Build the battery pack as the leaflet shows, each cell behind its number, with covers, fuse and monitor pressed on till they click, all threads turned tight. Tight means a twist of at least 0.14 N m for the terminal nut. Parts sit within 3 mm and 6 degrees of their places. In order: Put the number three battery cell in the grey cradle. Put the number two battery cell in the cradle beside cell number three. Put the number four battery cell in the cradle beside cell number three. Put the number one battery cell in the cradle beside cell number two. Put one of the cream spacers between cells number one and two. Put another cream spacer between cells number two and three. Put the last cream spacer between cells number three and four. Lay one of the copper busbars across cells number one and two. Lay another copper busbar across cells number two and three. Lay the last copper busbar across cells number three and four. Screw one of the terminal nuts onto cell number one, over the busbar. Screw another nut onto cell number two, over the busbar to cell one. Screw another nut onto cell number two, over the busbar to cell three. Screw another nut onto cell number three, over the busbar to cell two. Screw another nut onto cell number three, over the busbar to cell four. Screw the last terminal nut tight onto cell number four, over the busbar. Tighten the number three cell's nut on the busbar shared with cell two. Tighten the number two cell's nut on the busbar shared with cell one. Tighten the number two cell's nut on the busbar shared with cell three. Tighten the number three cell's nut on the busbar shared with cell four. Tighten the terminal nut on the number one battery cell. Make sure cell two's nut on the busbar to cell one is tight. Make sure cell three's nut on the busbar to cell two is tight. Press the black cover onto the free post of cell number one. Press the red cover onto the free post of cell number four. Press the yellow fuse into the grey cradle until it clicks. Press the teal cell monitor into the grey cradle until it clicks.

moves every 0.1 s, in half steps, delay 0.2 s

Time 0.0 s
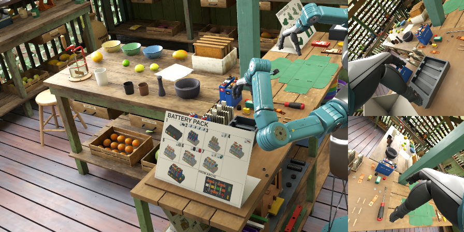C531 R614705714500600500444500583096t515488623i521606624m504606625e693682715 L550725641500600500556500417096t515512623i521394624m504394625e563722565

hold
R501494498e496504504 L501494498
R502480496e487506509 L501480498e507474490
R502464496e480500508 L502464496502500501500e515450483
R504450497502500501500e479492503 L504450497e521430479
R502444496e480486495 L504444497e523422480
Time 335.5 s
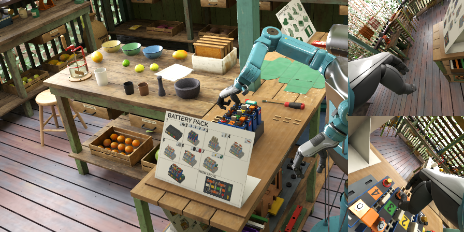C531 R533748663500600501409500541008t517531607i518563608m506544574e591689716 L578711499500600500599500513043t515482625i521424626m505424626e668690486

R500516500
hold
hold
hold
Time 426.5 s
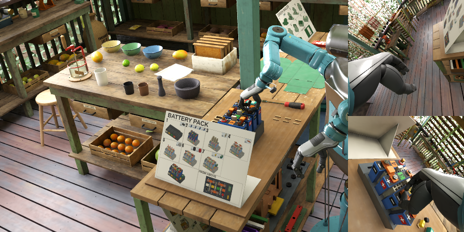C531 R557752664500600500401500517003t518533606i519558608m506544573e601693730 L578711499500600500599500513043t515482625i521424626m505424626e668690486

R500500500500522500500t502517490i503484490m500500497
R499502502500540500500t503519488i504482488m500500497
R501502503500548500500t503520487i504481487m500500497e471482459
R502502501500550500500m500500497
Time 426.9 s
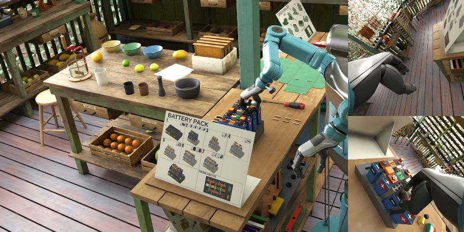C531 R557752663500600500403500526002t517534607i519558608m506544569e600692728 L578711499500600500599500513043t515482625i521424626m505424626e668690486

R501502503500550500500m500500497
R501502503500550500500m500500497
R503502504500550500500
R503502504500544500500t507520487m500501498
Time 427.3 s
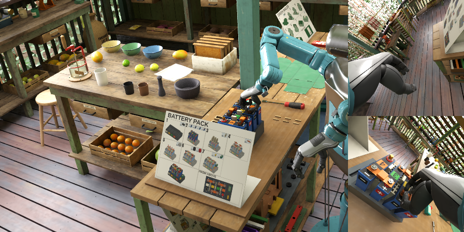C531 R556752663500600500418500558002t514534607i519557608m506544565e594689720 L578711499500600500599500513043t515482625i521424626m505424626e668690486

R503502504501526498500
hold
hold
Rt508519488i502484489
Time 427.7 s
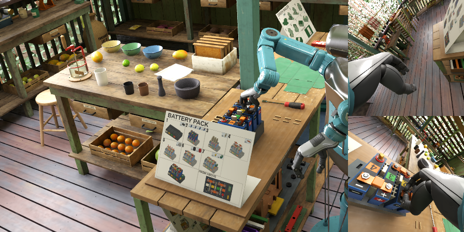C531 R556752663500600500435500576002t513534607i519557608m506545563e590689713 L578711499500600500599500513043t515482625i521424626m505424626e668690486

Rt504509496i501492496
R504500502t500499500i499500500
Ri499501500
R504496502t500498500i500502500
R504490502t499497500i500503500
R502484501t500496500i500503500
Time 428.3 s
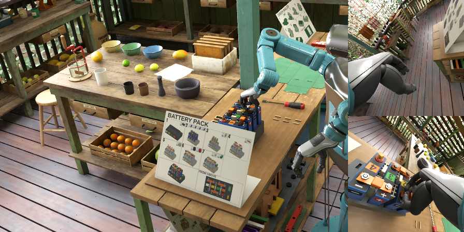C531 R556752663501600500435500576003t513533607i519558608m506545563e589689713 L578711499500600500599500513043t515482625i521424626m505424626e668690486

R500484500t501499500i499504500m500499503
R500490500t503500500m500499506e504490500
Rt504501500m500500507e503492499
Ri499500500m500500506
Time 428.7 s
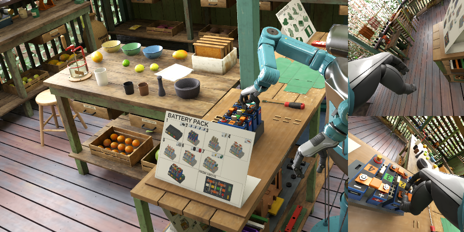C531 R557749664501600500435500576008t513530607i519562608m506544564e590688714 L578711499500600500599500513043t515482625i521424626m505424626e668690486

Rm500500505
Rm500499504
R498500499500490500500m500500502
R498500499499472502500t501500500m500500501
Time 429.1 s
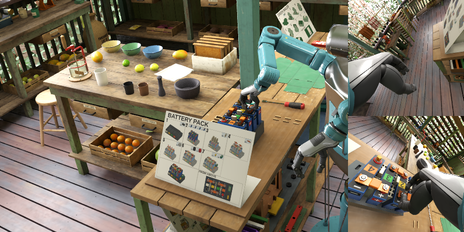C531 R557749664501600500435500576007t517531607i518563608m506544572e590687713 L578711499500600500599500513043t515482625i521424626m505424626e668690486

R500500500499450502500m500500501
R502500501500430500500
R502500501502424501500e544514564
R499500502499432502500
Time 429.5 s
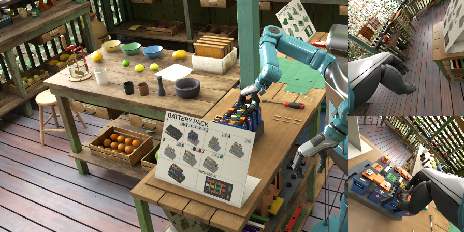C531 R557749663500600500418500557007t517531607i518563608m506543574e593688718 L578711499500600500599500513043t515482625i521424626m505424626e668690486

R500506500499450502500
R500520500500474500500
R500522500
R500512500
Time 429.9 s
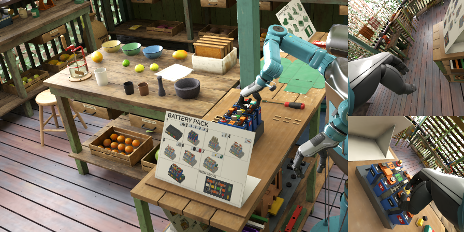C531 R557750664499600500402499518007t518531607i518563608m506543574e601692729 L578711499500600500599500513043t515482625i521424626m505424626e668690486

R500502500500500500500
hold
R500500500
Rt500503500i500497500
Rt500505500i501494500
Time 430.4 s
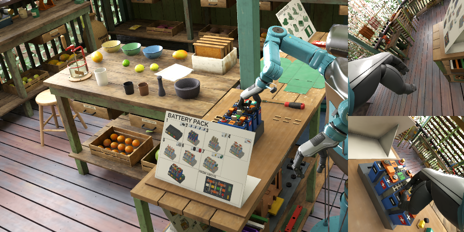C531 R557752664499600500401499516007t518531607i518563608m506543574e601693730 L578711499500600500599500513043t515482625i521424626m505424626e668690486

hold
Rt500499499i501494499
Ri500499499
Rt501506496i501492495m500500499
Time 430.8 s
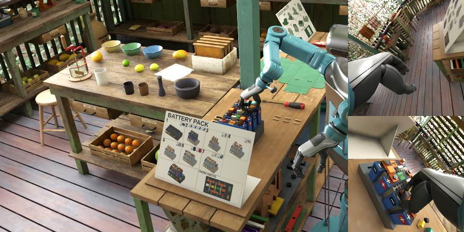C531 R557752664499600500401499516002t518534607i519558609m506543574e601693730 L578711499500600500599500513043t515482625i521424626m505424626e668690486

Rt502514492i503486491m500500497
Rt502520489i504482487
Rm500500497
R500502500500508500500t503520488i505480486m500500497
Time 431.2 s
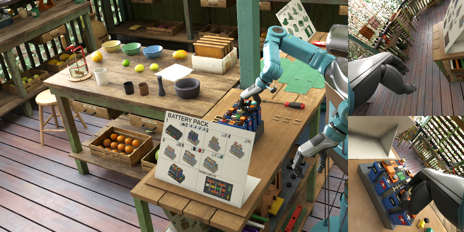C531 R557752664499600500401499516002t518533606i518557608m506543572e601693730 L578711499500600500599500513043t515482625i521424626m505424626e668690486

R500502500500516500500m500500497
R500502500500520500500t502518490i504481488m500500497
R500502500500522500500t503520488i505480486m500500497
R499502502500522500500m500500497
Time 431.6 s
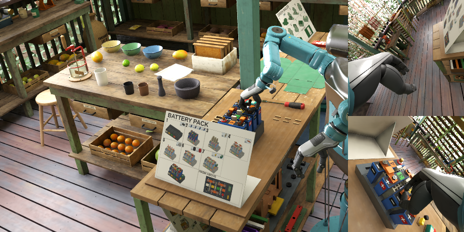C531 R557752664499600500403499523002t517534607i518557609m506543569e600693729 L578711499500600500599500513043t515482625i521424626m505424626e668690486

R501504503500522500500t504520487i505480485m500500497
R501504503500522500500e487490480
R501504503500522500500m500501498
R501504503500522500500
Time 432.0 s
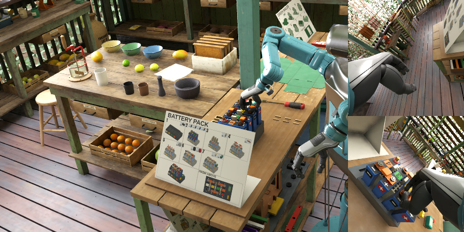C531 R557752663499600500407499537002t516534607i518557609m506543565e597692725 L578711499500600500599500513043t515482625i521424626m505424626e668690486

R501504503501522498500
R501504503501522498500
R501504503500522500500
R503504504500522500500
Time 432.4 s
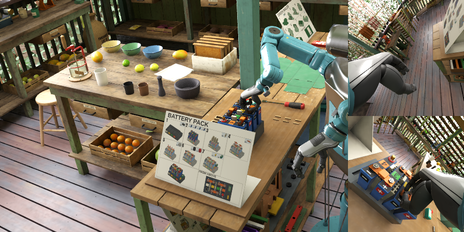C531 R556752663499600500413499550002t514534607i518558609m506544563e594690721 L578711499500600500599500513043t515482625i521424626m505424626e668690486

R503504504500522500500
R503504504500522500500
R503504504500522500500
R503504504501522498500
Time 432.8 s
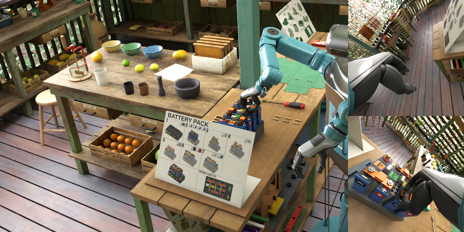C531 R556752663499600500422499562002t513534607i519558609m506544563e592690718 L578711499500600500599500513043t515482625i521424626m505424626e668690486

R503504504501520498500t509520487m500501499
R504504504500518500500e495494491
R504504504500514500500
hold
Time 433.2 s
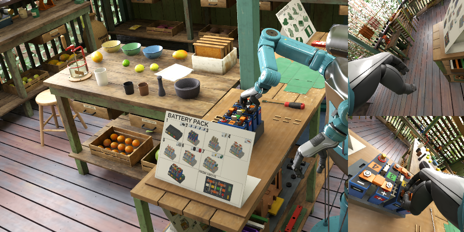C531 R556752663499600500431499572002t513534607i519557609m506545563e590690715 L578711499500600500599500513043t515482625i521424626m505424626e668690486

hold
R504502504t507516491i503485490
R503502504t503506497i501494497
Rt500499500i500501500
R504500502t500498500
R504496502t500498500i500503500
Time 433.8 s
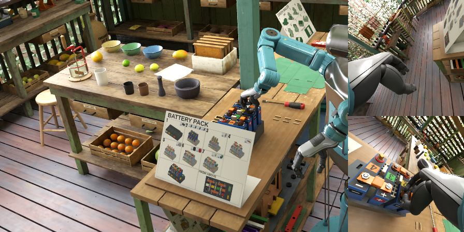C531 R556752663499600500434499575003t513534607i519557609m506545562e590689713 L578711499500600500599500513043t515482625i521424626m505424626e668690486

R502490501t500497500i500503500
R500486500t500497500i499504500m500500501e505486498
R500484500t502499500m500499505e507482499
R500488500t503501499i499502499m500499506e505486498
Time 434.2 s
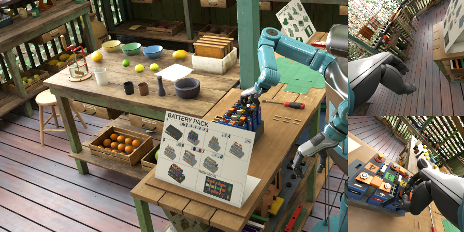C531 R557751664499600500434499575007t513531607i519560609m506545562e590688713 L578711499500600500599500513043t515482625i521424626m505424626e668690486

Rm500500506
Rt502501500m500500506
Rm500499505
Rt501500500m500499504
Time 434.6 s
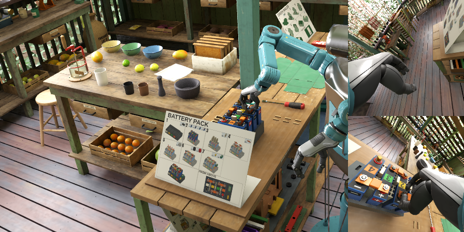C531 R557749664499600500434499575008t516531606i518563608m506544569e591686713 L578711499500600500599500513043t515482625i521424626m505424626e668690486

R500500500500492500500
R500500500500474500500
R499500502498450499500
R501500503498430499500
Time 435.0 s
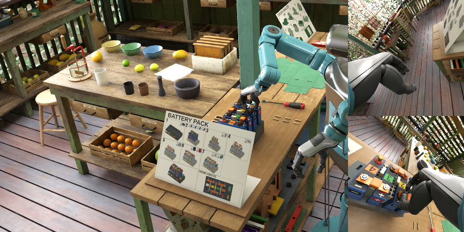C531 R557749663499600500431499573007t517531606i518563608m506543574e591686713 L578711499500600500599500513043t515482625i521424626m505424626e668690486

R501500503500424500500e545518567
R502500501500432500500
R500508500500452500500
R500518500500474500500
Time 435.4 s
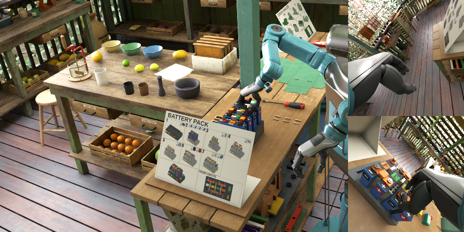C531 R557749664500600500406500533007t517531606i518563608m506543574e598689724 L578711499500600500599500513043t515482625i521424626m505424626e668690486

R500520500
R502512501
hold
hold
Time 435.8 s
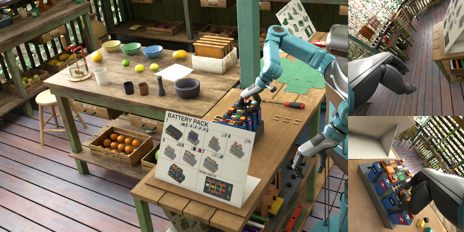C531 R557752664500600500401500516007t517531606i518563608m506543574e601692730 L578711499500600500599500513043t515482625i521424626m505424626e668690486

hold
Rt500503500i500497500
Rt501505500i501495500
Ri501495500
Ri500495500
Rt500497500i500495500
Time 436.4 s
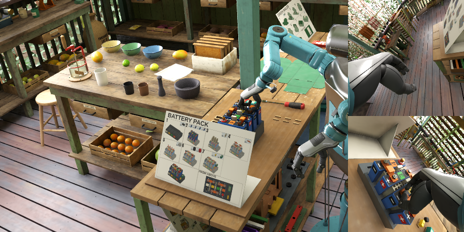C531 R557752664500600500401500517004t517534606i518561608m506543574e601693730 L578711499500600500599500513043t515482625i521424626m505424626e668690486

Rt500501498i500496498
Rt501510494i502490493m500500497
Rt502517490i504484488
Rt502519489i504482487m500500497
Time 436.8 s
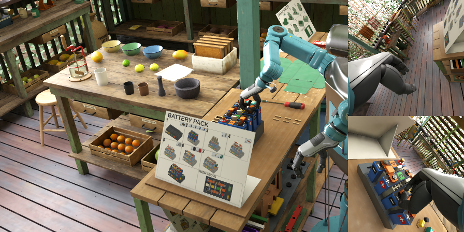C531 R557752664500600500401500517002t518533606i518557609m506543574e601693730 L578711499500600500599500513043t515482625i521424626m505424626e668690486

R500502500500508500500t502520488i504480486m500500497
R500502500500516500500m500500497
R501502498500520500500m500500497
R501502498500520500500m500500497
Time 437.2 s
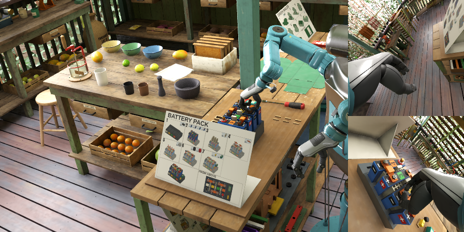C531 R557752664500600500402500519001t518534606i519558608m507543570e601692730 L578711499500600500599500513043t515482625i521424626m505424626e668690486

R501502498500520500500
R500502500500522500500t503520488m500500497
R500502500500522500500e487488480
R500504500500522500500
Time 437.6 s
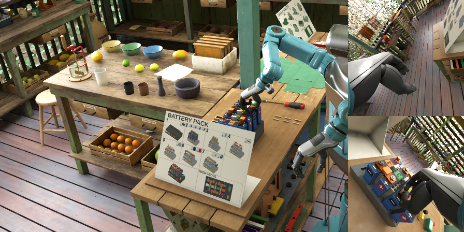C531 R557752664500600500405500532001t517534606i519558609m507543566e598691726 L578711499500600500599500513043t515482625i521424626m505424626e668690486

R500504500500520500500t505520487m500501498
R500504500500522500500
R500504500501522498500
R502504501501522498500
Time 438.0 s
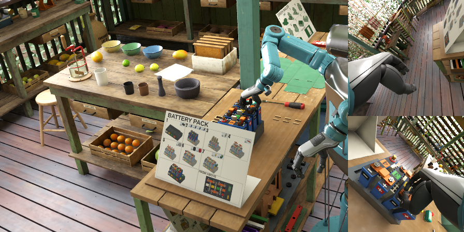C531 R557752664500600500411500545002t515534607i519558609m507544564e596689723 L578711499500600500599500513043t515482625i521424626m505424626e668690486

R502504501500522500500
R502504501500522500500
R502504501500522500500
R502504501500522500500
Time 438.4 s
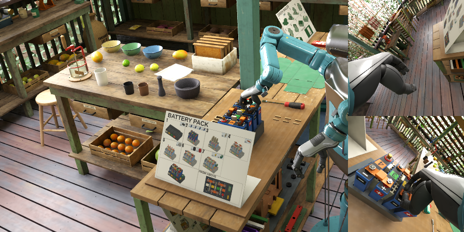C531 R557752664500600500419500558002t514534607i520558609m507544563e593689719 L578711499500600500599500513043t515482625i521424626m505424626e668690486

R502504501500522500500
R502504501501522498500
R502504501499518497500t509520487i503480486m500501500
R504504502500514500500e496492489
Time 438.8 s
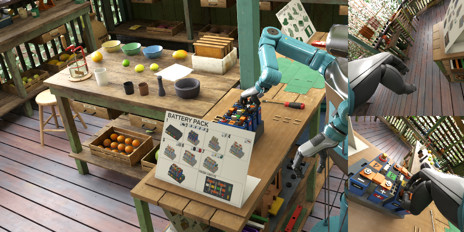C531 R557752664499600500428499569002t513534607i520558609m507544563e591689716 L578711499500600500599500513043t515482625i521424626m505424626e668690486

R504504502500508500500
hold
hold
hold
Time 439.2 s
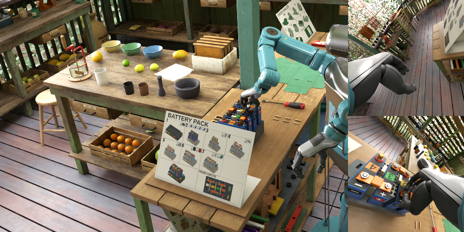C531 R557752663500600500434500576003t513534607i519558609m507545563e590687713 L578711499500600500599500513043t515482625i521424626m505424626e668690486

R504502502t505511494i501489494
R502502501t500501500i500499500
Rt500499500i500501500
R504500502t500498500i501502500
R504496502t500497500i500503500
